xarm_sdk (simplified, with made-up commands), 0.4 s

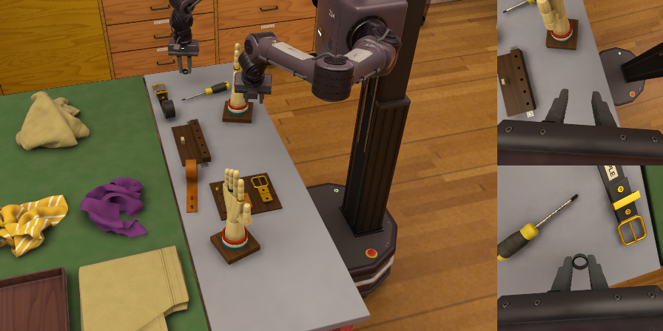R 525 -407 79, 0 0 -100, 95 -32 0, 23. L 381 42 224, -15 -40 -90, -94 35 0, 35. Camera 808 1482 1295, -20 -71 -67, -96 27 1
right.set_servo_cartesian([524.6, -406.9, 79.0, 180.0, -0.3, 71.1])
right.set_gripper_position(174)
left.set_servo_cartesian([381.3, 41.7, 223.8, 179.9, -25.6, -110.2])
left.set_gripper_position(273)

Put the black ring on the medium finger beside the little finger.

right.set_servo_cartesian([489.0, -356.9, 162.1, 179.8, -0.3, 70.6])
right.set_gripper_position(3)
left.set_servo_cartesian([381.3, 42.2, 223.9, 179.8, -25.6, -110.1])
